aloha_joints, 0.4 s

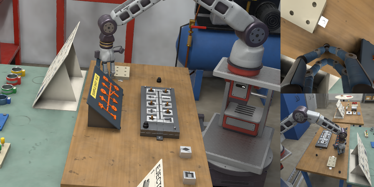R joints 54 54 72 0 55 -106, 699 -559 36, 0 1 -100, 61 79 1, 7, tips 19 -12 146, 18 11 147, -18 5 145, -18 -5 145. Torso joints 396. Base. Camera 2455 261 967, -83 -30 -46, -38 92 8
[0.937, 0.938, 1.254, 0.006, 0.952, -1.855, 0.06, 0.019, -0.012, 0.146, 0.018, 0.011, 0.147, -0.018, 0.005, 0.145, -0.018, -0.005, 0.145, 0.396, 0.000, 0.000, 0.000]

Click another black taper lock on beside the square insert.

[0.832, 0.718, 1.564, 0.007, 0.862, -1.752, 0.00, 0.019, 0.010, 0.135, 0.018, -0.022, 0.127, -0.018, -0.023, 0.127, -0.018, 0.022, 0.128, 0.396, 0.000, 0.000, 0.000]
